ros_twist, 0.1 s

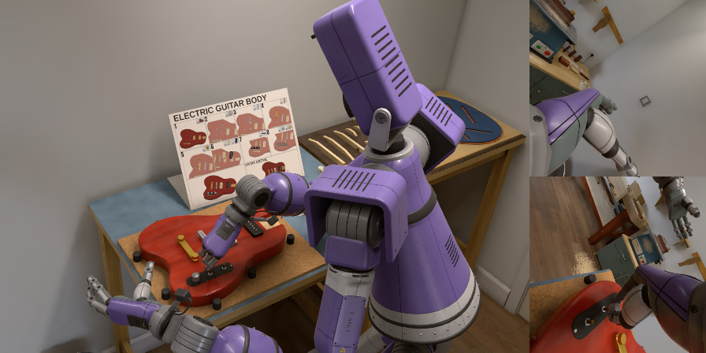R 413 127 96, 39 1 -92, -2 100 0, 5, tips 15 32 124, 16 59 125, 7 45 63, -10 43 56. L 430 432 309, 72 -70 0, -69 -71 12, 96, tips 15 12 123, 21 -106 124, 4 -106 125, -13 -107 122. Base. Camera -190 1085 1181, 35 -73 -58, -88 -47 5

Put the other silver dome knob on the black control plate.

right_twist: {linear: {x: 0.000, y: 0.008, z: -0.016}, angular: {x: 0.03, y: 0.12, z: 0.00}}
right_gripper: {position: 0.000}
right_thumb: {thumb_x: 0.000, thumb_y: 0.000, thumb_z: 0.000}
right_index: {index_x: 0.000, index_y: 0.000, index_z: 0.000}
right_middle: {middle_x: 0.000, middle_y: 0.000, middle_z: 0.000}
right_ring: {ring_x: 0.000, ring_y: 0.000, ring_z: 0.000}
left_twist: {linear: {x: 0.000, y: 0.000, z: 0.000}, angular: {x: 0.00, y: 0.00, z: 0.00}}
left_gripper: {position: 0.096}
left_thumb: {thumb_x: 0.000, thumb_y: 0.000, thumb_z: 0.000}
left_index: {index_x: 0.000, index_y: 0.000, index_z: 0.000}
left_middle: {middle_x: 0.000, middle_y: 0.000, middle_z: 0.000}
left_ring: {ring_x: 0.000, ring_y: 0.000, ring_z: 0.000}
cmd_vel: {linear: {x: 0.000, y: 0.000}, angular: {z: 0.00}}
